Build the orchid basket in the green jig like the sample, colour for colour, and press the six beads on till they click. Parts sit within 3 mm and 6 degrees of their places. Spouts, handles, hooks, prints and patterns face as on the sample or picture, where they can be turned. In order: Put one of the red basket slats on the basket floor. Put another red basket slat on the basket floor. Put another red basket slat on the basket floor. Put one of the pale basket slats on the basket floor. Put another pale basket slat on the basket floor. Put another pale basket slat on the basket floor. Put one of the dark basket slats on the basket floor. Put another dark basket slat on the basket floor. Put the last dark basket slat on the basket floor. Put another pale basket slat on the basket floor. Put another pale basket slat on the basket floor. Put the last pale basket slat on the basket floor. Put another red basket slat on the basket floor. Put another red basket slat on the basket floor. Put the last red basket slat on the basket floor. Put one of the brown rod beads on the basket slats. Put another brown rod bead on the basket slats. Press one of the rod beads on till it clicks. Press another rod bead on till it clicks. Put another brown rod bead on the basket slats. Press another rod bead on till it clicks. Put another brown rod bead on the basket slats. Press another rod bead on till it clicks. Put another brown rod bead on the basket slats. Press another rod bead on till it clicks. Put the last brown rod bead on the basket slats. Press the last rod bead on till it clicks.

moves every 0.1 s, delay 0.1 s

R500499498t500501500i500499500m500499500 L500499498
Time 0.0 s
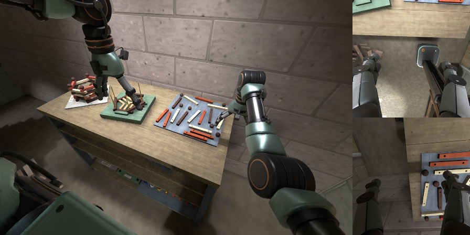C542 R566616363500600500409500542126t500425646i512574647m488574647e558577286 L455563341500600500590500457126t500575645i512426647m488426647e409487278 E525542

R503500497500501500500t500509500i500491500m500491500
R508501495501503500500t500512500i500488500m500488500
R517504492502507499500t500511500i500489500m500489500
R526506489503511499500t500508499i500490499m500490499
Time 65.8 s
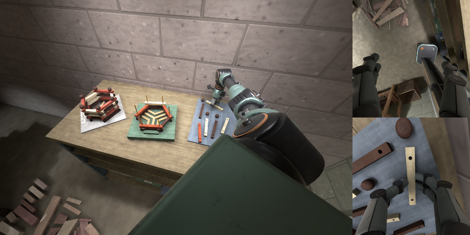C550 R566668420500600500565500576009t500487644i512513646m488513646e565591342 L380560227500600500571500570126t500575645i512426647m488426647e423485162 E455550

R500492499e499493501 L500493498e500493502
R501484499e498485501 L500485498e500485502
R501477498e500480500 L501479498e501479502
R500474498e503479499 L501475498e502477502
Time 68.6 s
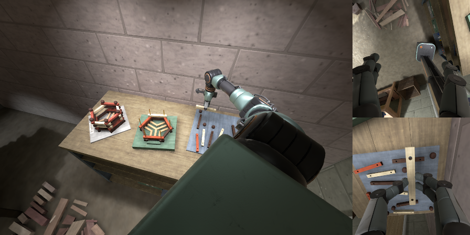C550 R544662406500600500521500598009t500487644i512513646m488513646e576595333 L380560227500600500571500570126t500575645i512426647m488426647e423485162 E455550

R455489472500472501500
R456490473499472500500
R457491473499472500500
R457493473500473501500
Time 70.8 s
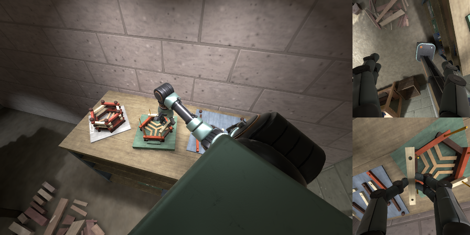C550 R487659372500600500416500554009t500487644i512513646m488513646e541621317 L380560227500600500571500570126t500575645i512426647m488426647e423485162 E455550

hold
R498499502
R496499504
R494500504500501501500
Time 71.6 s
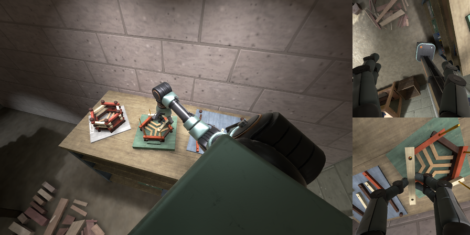C550 R484661375500600500416500555009t500487644i512513646m488513646e538621318 L380560227500600500571500570126t500575645i512426647m488426647e423485162 E455550

R501503499
R501503499
R501503499
hold
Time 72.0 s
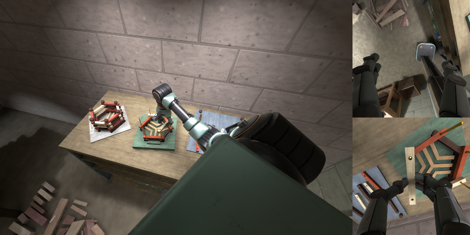C550 R484663375500600500416500555009t500487644i512513646m488513646e537621318 L381560227500600500571500570126t500575645i512426647m488426647e423485162 E455550

hold
R501500499
hold
hold
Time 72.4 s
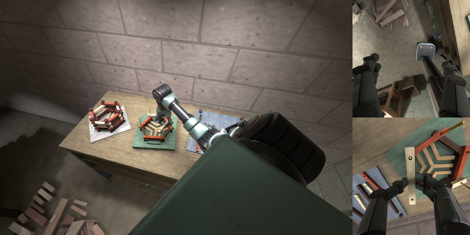C550 R484663375500600500416500555009t500487644i512513646m488513646e537621318 L380560227500600500571500570126t500575645i512426647m488426647e423485162 E455550

R501502499
R501507499
R501515499
R501520500
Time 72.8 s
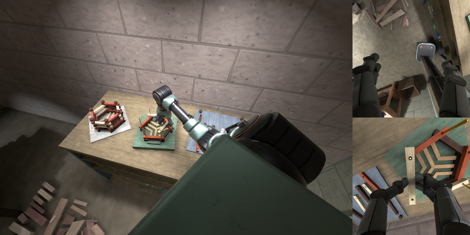C550 R484665375500600500416500555009t500487644i512513646m488513646e537621317 L381560227500600500571500570126t500575645i512426647m488426647e423485162 E455550

R501523500
R501524499
R501520499
R501514499t500518491i500485493m500486494
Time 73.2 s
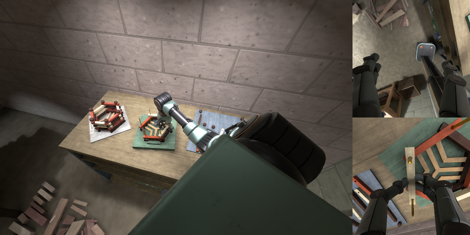C550 R484676374500600499416500555009t500487644i512513646m488513646e537622315 L380560227500600500571500570126t500575645i512426647m488426647e423485162 E455550

R501509499t500506497i500495498m500495498
R501504499t500499500i500501500m500501500
R501501500t500498500i500502500m500502500
Rt500497500i500503500m500503500
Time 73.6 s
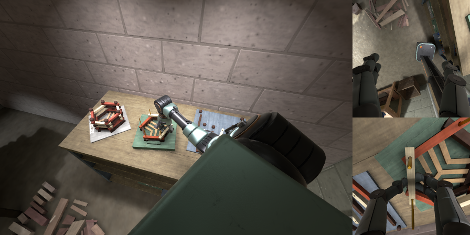C550 R484680374500600500416500555013t500485645i512515646m488515647e536623314 L380560227500600500571500570126t500575645i512426647m488426647e423485162 E455550

hold
Rm500502500
R501498499t500499500
R501494499t500499500m500501500
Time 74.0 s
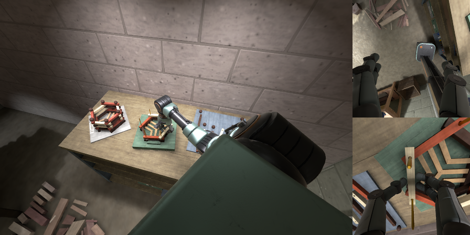C550 R484680375500600500416500555017t500483645i512517646m488517647e536623314 L380560227500600500571500570126t500575645i512426647m488426647e423485162 E455550

R501489499t500498500i500501500m500501500
R501480500t500498501i500501501
R501470500
R501465499
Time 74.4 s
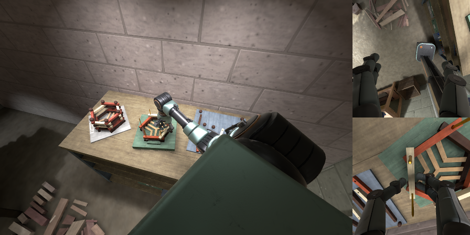C550 R484673375500600500416500555020t500481645i512518646m488518647e537623315 L380560227500600500571500570126t500575645i512426647m488426647e423485162 E455550

R502466499
R506473500
R511479500
R521487501499499500500
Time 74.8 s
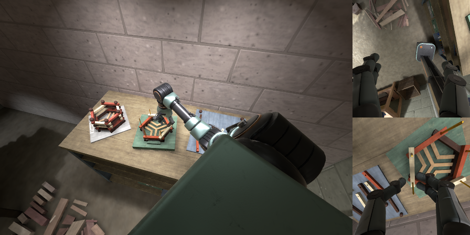C550 R486660375500600500416500555021t500480646i512518647m488518647e539621318 L381560227500600500571500570126t500575645i512426647m488426647e423485162 E455550

R532492502498498500500
R546498504497498500500
R555503505497498501500
R559507505497497501500
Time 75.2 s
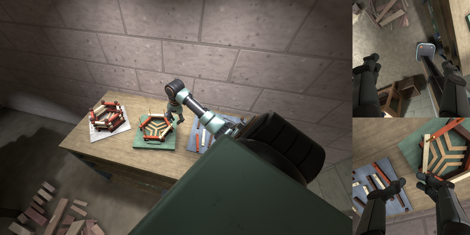C550 R502658376500600497415501553021t500480646i512518647m488518647e554616322 L381560227500600500571500570126t500575645i512426647m488426647e423485162 E455550

R561510506496497501500
R561513506496497501500
R560515507496497500500
R559518507496497500500
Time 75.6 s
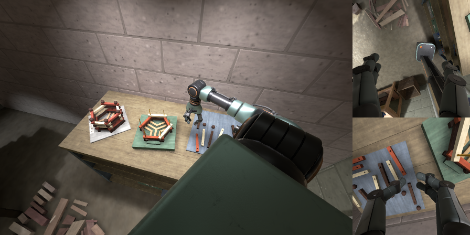C550 R528663379499600491413503548021t500480646i512518647m488518647e581600326 L380560227500600500571500571126t500575645i512426647m488426647e423485162 E455550

R558520506496497501500
R559521505497497501500
R558520504498497500500
R560519502499497500500
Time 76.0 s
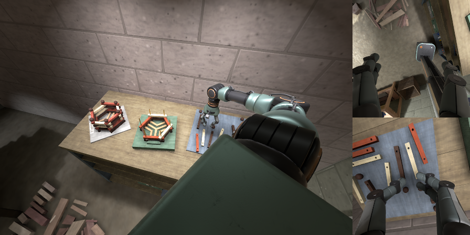C550 R554673382498599486410505544021t500480646i512518647m488518647e592585327 L380560227500600500571500571126t500575645i512426647m488426647e423485162 E455550

R561519499500497500500
R561517497501497500500
R560514494502497500500
R561513491503496500500
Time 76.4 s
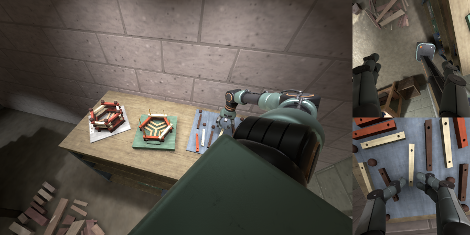C550 R580681382498599486409504540021t500480646i512518647m488518647e596579326 L380560227500600500571500570126t500575645i512426647m488426647e423485162 E455550

R559512488504496500500
R554511485505497499500
R547510483506498499500
R537508483506499499500
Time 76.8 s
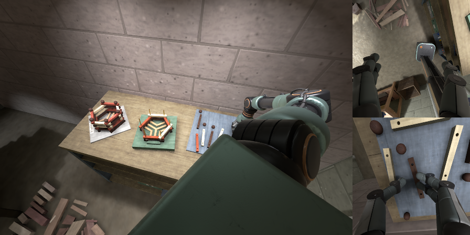C550 R607687376499600493407502536021t500480646i512518647m488518647e601574323 L380560227500600500571500571126t500575645i512426647m488426647e422485162 E455550

R526505484506499499500
R516502488504499499500
R508501493502500500500
R502500497501500500500
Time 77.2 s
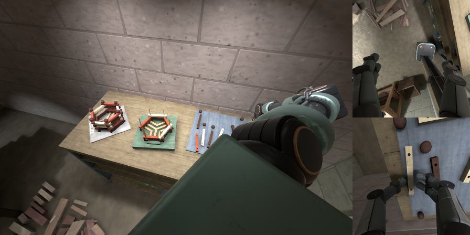C550 R615689372500600499406500535021t500480646i512518647m488518647e603570322 L380560227500600500571500571126t500575645i512426647m488426647e422485162 E455550

hold
hold
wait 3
R499499498
hold
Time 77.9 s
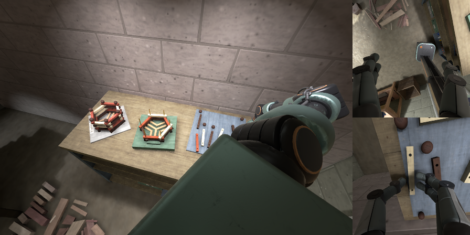C550 R616689372500600500406500535021t500480646i512518647m488518647e603570322 L380560227500600500571500570126t500575645i512426647m488426647e422485162 E455550

hold
hold
R500502499
R500506499
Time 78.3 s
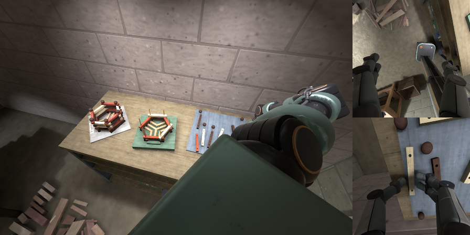C550 R615690371500600500406500535021t500480646i512518647m488518647e603571321 L380560227500600500571500570126t500575645i512426647m488426647e423485162 E455550

R500509498
R499511499
R500512499
R500510499t500505500i500495500m500496500
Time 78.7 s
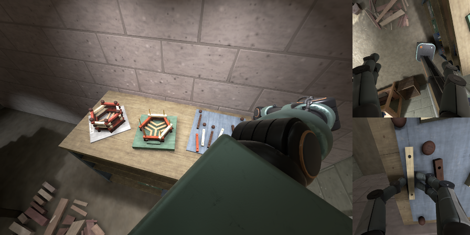C550 R615694371500600500406500535021t500480646i512518647m488518647e603577318 L380560227500600500571500570126t500575645i512426647m488426647e422485162 E455550

R500507499i500494500m500495500
R499504499t500506500m500495500
Rt500506500i500494500m500495500
Rt500505498i500496498m500497499
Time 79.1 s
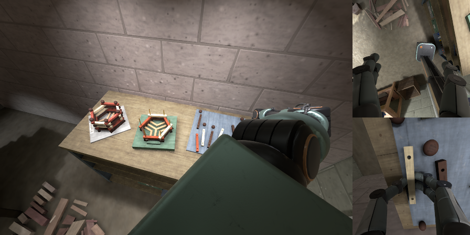C550 R615698371500600500406500535013t500484646i512514647m488515647e602583316 L380560227500600500571500570126t500575645i512426647m488426647e422485162 E455550

Rt500515493i500488495m500490496
Rt500523487i500482491m500482492
Rt500526485i500479490m500480490
R501494499t500525486m500479490
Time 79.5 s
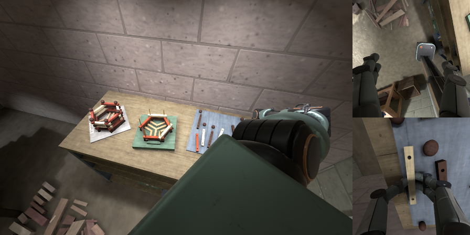C550 R615698371500600500406500535010t500487645i512513647m488514647e602583316 L380560227500600500571500570126t500575645i512426647m488426647e422485162 E455550

R500489500t500524487i500478490
R498483501
R495480503500499501500
R489482508498498502500
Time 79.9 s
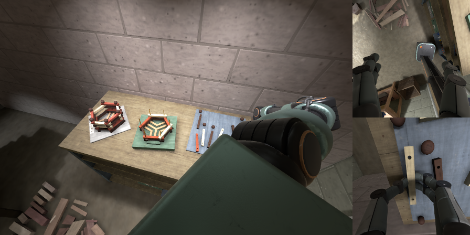C550 R614691372500600500406500534009t500487645i512513647m488513646e603574320 L380560227500600500571500570126t500575645i512426647m488426647e422485162 E455550

R481485514496497503500
R473489520495495503500
R469492523495493503500
R465493524496493504500
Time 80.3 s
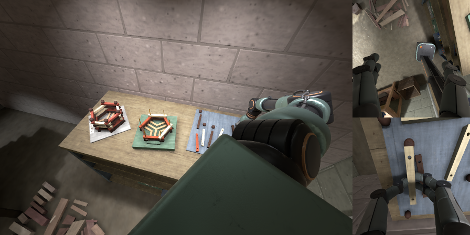C550 R605687379496600494404498529009t500487645i512513647m488513646e601575323 L380560227500600500571500570126t500575645i512426647m488426647e422485162 E455550

R459491524496493504500
R455489523496492504500
R449484521497491504500
R444479517499491503500
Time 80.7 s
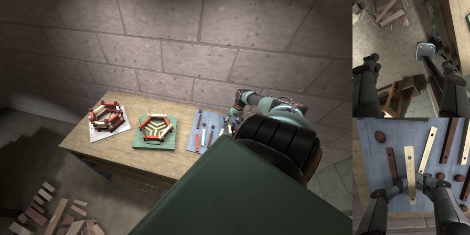C550 R586683390491599486402493517009t500487645i512513647m488513646e591587326 L380560227500600500571500570126t500575645i512426647m488426647e422485162 E455550

R443476511500491503500
R443475506501492502500
R443475502502492502500
R442475499503491502500
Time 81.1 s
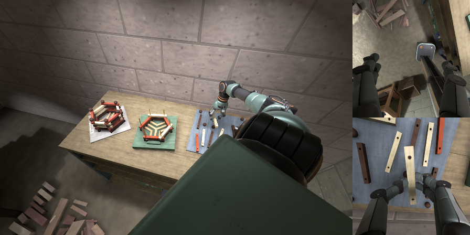C550 R561673395490598485401490504009t500487645i512513647m488513646e586590330 L380560227500600500571500570126t500575645i512426647m488426647e423485162 E455550

R442477497503492501500
R439478495503492501500
R440481494503492501500
R440483493503492500500
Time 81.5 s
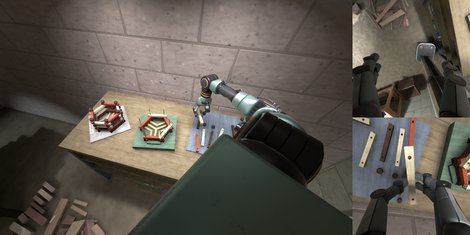C550 R535663394490599489401489491009t500487645i512513647m488513646e580595331 L380560227500600500571500570126t500575645i512426647m488426647e423485162 E455550

R438485491503492500500
R439487491503492500500
R438489491503492500500
R437490491503492499500
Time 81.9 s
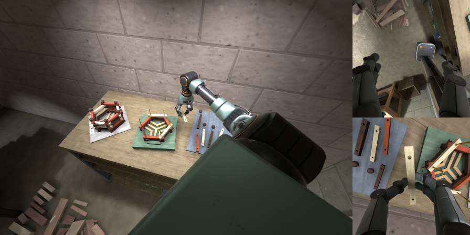C550 R508658391492599492403490478009t500487645i512513647m488513646e562606331 L380560227500600500571500570126t500575645i512426647m488426647e423485162 E455550

R439493490503492499500
R438496489503492499500
R439499488503492498500
R440500487503493498500
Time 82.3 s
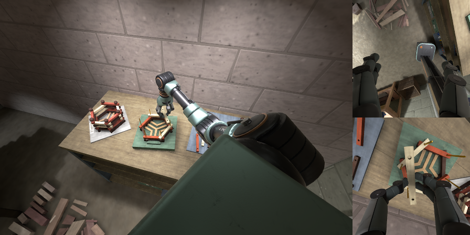C550 R477656386495600496407494464009t500487645i512513647m488513646e528613327 L381560227500600500571500570126t500575645i512426647m488426647e423485162 E455550

R447503486503495498500
R454506486503496498500
R463506487502497498500
R474505490502498499500
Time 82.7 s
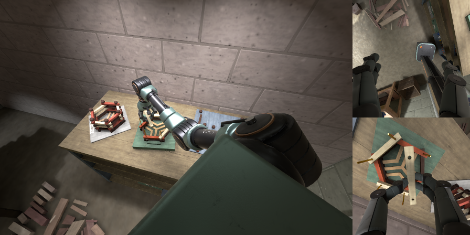C550 R456658380499600499409499458009t500487645i512513647m488513646e509611322 L381560227500600500571500570126t500575645i512426647m488426647e424485162 E455550

R485503494501499499500
R493501497
hold
R501500499
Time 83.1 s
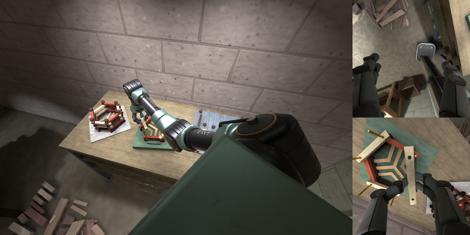C550 R451659379500600500410500457009t500487645i512513647m488513646e505609320 L381560227500600500571500570126t500575645i512426647m488426647e424485161 E455550

hold
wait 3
R502499500
R503499501
hold
